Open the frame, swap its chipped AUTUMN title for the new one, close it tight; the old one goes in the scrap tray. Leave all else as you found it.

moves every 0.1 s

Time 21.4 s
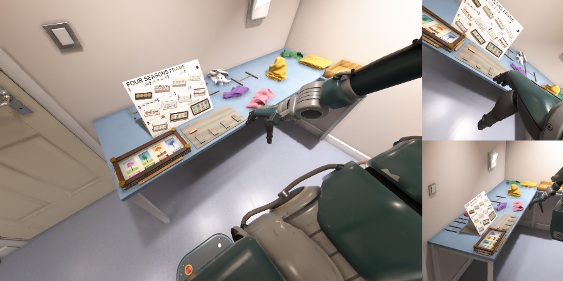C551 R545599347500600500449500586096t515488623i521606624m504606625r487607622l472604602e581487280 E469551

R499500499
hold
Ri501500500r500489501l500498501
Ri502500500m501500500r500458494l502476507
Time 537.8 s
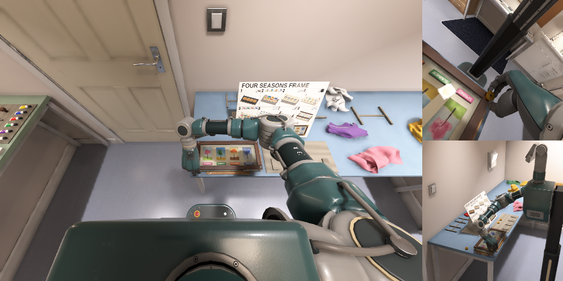C562 R481665304500600500500500400011t508535622i524564624m506558623r491540561l479540556e549594310 E500562

R503499497500553500500t510520493i498488497m500494498r500500497l500501498e549510483
R503499497500553501500t513520494i498489497m500493498r500500497l500500498
R503500496500553501500t516516495l500500498
R503500495500553500500t510512497i499494499m500497499r499501498l500501498e545506474
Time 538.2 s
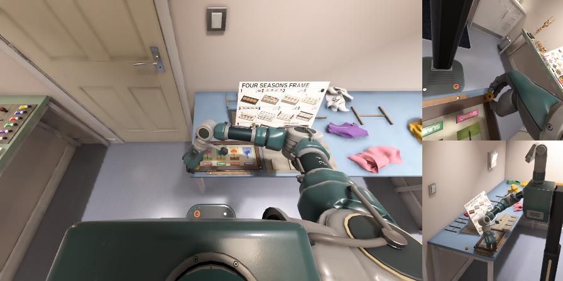C562 R481665304500600501429501430008t506536622i523562624m506557623r491540558l479540553e569598301 E500562

R503500493499553500500t509507499i500497500m500499500l500501498e540505473
R501499492499553501500t509504500i500498500m500501501e533516462
R500499491499552501500t509502501i500499500m500501501r500501499l500501499e524527454
R499500491499551501500t509501501i500501500m500502501r500502500e514532451
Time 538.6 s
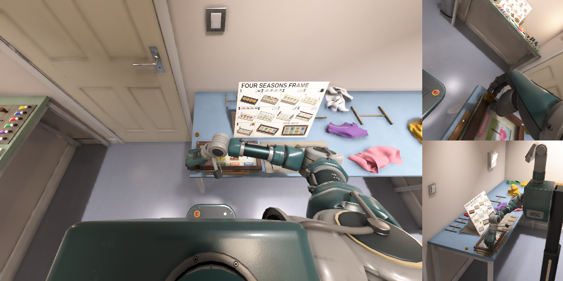C562 R481665303500600500400500501012t505534623i523563625m506559625r490541557l478542551e582604286 E500562

R497500492500551501500t510501501r500501501l500500501e502535448
R496500493500552500500t510500501r500500503l501499503
R495500494500553501500r500499503l501498503
R494500494500553501500t507501500i500500499r500499503l501499503
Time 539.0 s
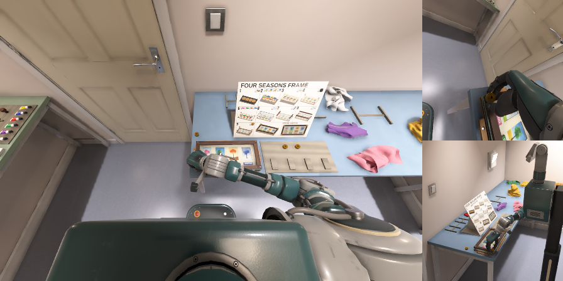C562 R481665303500600499429500570018t512530625i524564625m506563626r490541560l479540554e578620264 E500562

R495500497500553500500t504502500m500499500r500499503l500499503e455534450
R495500499500553500500i500501500m500498499r500500503e448528456
R497500499501544500500t501504499i500499501m500496499r500500502e453519467
R499500499501531499500t499508498i500497500m500494498r500500499
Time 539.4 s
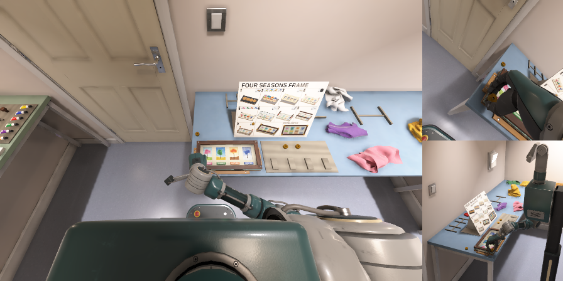C562 R480665303499600500489500599018t514531624i524564625m506566627r490541563l478540557e560631246 E500562

R500500499500518499500r500500497l500501498
Rt499504499i500499500m500494498
Rt500502499i500501500r500501498
Rm500495498r500501500
Rt500501499r500500501
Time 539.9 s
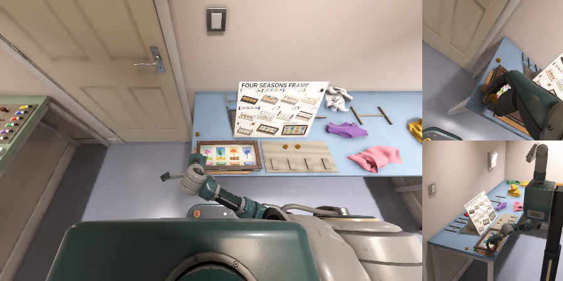C562 R480665303500600500500500600017t514532624i524563625m507566627r490541560l478541555e554633243 E500562

R500500498500499500500t500501500m500498499
R500500499500497500500t499500500m499500500r500499500
R500500498500489499500t500499500i500501500m500501500r500500499
R500500498500479499500t499498500i500502500m500502500
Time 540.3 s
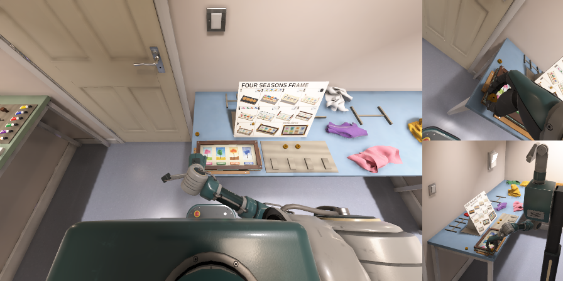C562 R480665303500600500492500600019t514531624i524563625m507567627r490541561l478541555e557632245 E500562

R500500499500466500500t499498500i500503500m500502500e539487525
R500500499500454500500t500496500i500504500m500504500
R501500499500448500500t501495500r500500502l500500502
R501500498500446500500i500503500m499503499r500500503
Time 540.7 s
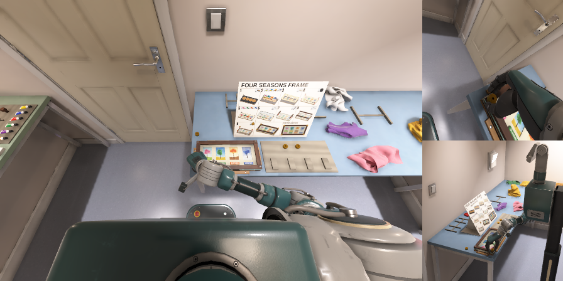C562 R480665303501600500443501582025t513528624i524567625m507569626r490541560l478541555e574624259 E500562

R500500498500446500500r500501503
R500500499499446500500m499499499r500500502l500500502
R501500500499447500500i500500501m500498500r500500502
R501500501499449500500
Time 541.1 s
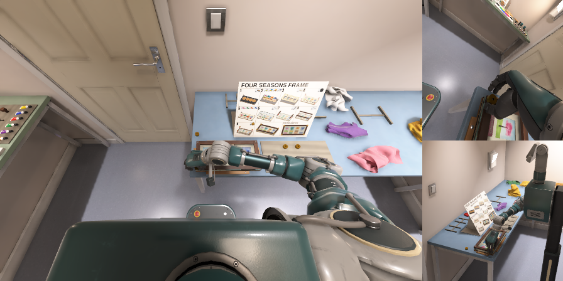C562 R481665303501600500401501516030t515525624i524569625m506571625r490541564l478540557e583607283 E500562

R501500501499449500500r500500502
R500501502499447500500r500499502l501499502
R499501502499446500500
R499501501499446500500t499499501l501499501
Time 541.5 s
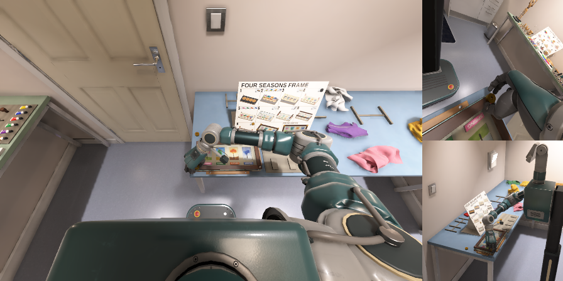C562 R481665304501600500425501434028t516526624i524568626m506569625r490540566l479540560e572598300 E500562

R499501501499446500500
R498500500500446500500
R497499500500445500500
R496499500500445499500
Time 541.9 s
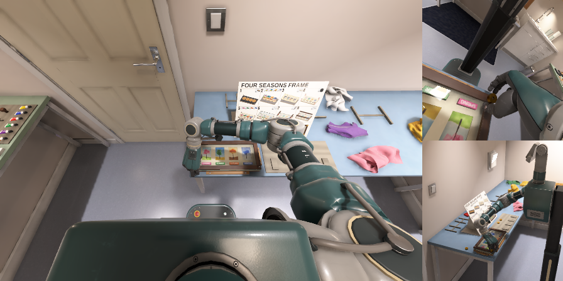C562 R482665304500600500495500400029t522524625i524568626m506569625r490540566l479539560e553595308 E500562

R494500500500446499500t492501499
R492500499500446500500t488499500e454487510
R491499499500453500500t483496500
R491500498500466500500t478492501
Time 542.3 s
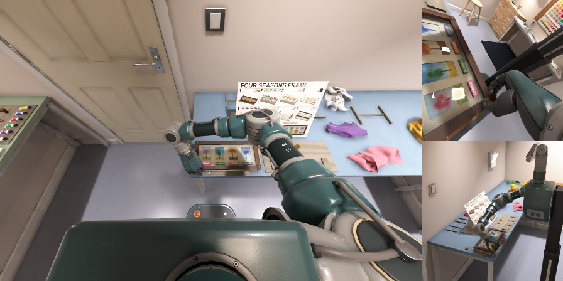C562 R481665304500600500564500423026t519528624i524571626m506569625r490540566l479539560e536590313 E500562

R497501499500481499500t488494500i500498499
R500500500500492500500t499498500i500496499
Rt505500501
Ri500495499
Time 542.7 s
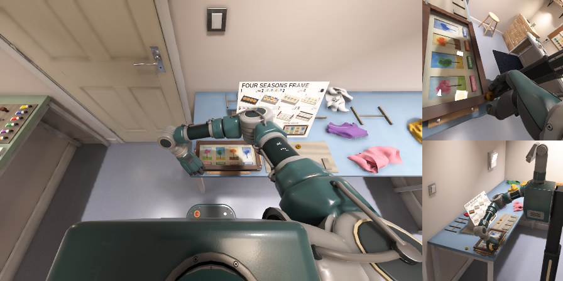C562 R481665304500600499576499435032t510523624i523572626m506569625r490540566l479539560e534589313 E500562

R499500501t504501500i500495499
Rt502502500i500496499m500499500
Rt501506500i500498500m500495500
Rm500495500
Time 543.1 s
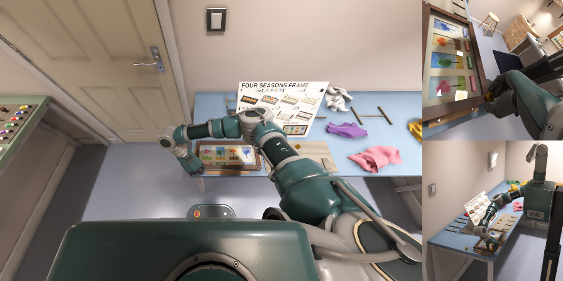C562 R481665304500600499576499435026t515527625i523571626m506566626r490540566l479539560e533589313 E500562

R500500501501502500500t500505500i500499500m500495500
R500500500501505500500t500503499i500496499m500499499r500500499
R500500500501513500500t501511497i500492498m500497498r500500497l500500498
R500500500500524500500t503519493i499488497m500493496l500500497
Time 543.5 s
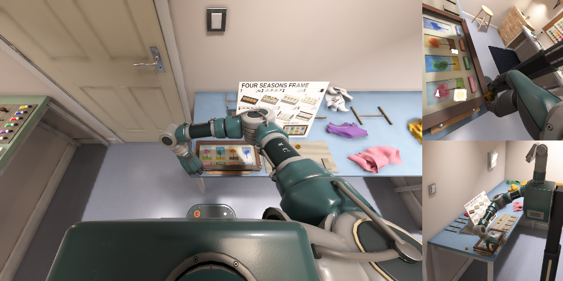C562 R481665304500600500566500425019t514531624i523569625m506562624r490540565l479539558e535590313 E500562

R502500499500536500500t503523491i499487496m500491496r500500497
R503500498500546500500t504523491i499488497m499491496r500500497l501500497e534509494
R503499498500551500500i499490498m499491497r500500497
R502499497500552500500r500500497l501501498
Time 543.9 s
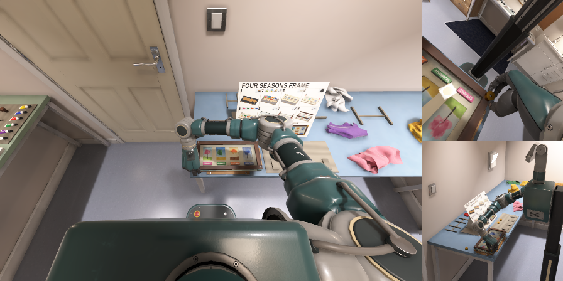C562 R481665304500600500504500400011t508535622i524564625m505559623r491540561l479539555e548594309 E500562

R502499497500553500500t510521492i498490497m500492497r500500497l500500498e548510484
R502499496500553500500t514520493i498490497m500493498l500500498
R502499496500553500500t517516495r500501497l500500498
R504499495500554500500t517511498i499493498m500498500l500501498
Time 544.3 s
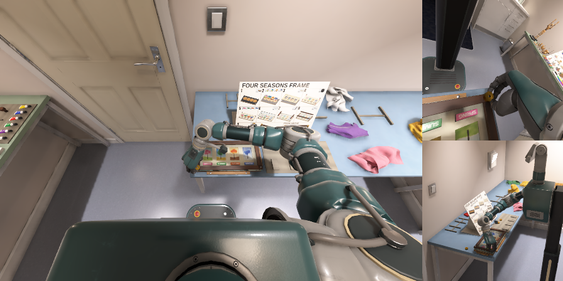C562 R481665304501600501432501427003t506539621i523562624m506554622r491540558l479540553e568598301 E500562

R503499494500553501500t510507499i499495499m500501501r499501498
R502499492499551501500t509504500i500496500m501503502r499501499l500501499
R500499490499550501500t509501501i500498500m501504502r499502499e526520459
R499500490499550501500t510499501r500501501l500500501e516530451
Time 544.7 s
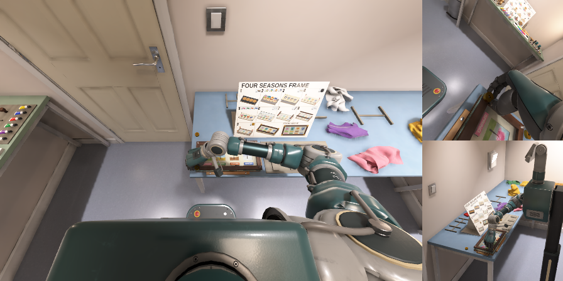C562 R481665304501600501400501495006t505538622i524562625m506555623r490542556l478541551e581604287 E500562

R498500490499551501500r500500502l500500502e506535447
R496499490499552501500t510500502m500502502r500499503l500499503
R495499490499552501500t510500502i500498500r500499503l501499503
R493499491500553501500t510500501m500502501r500500503l501499503
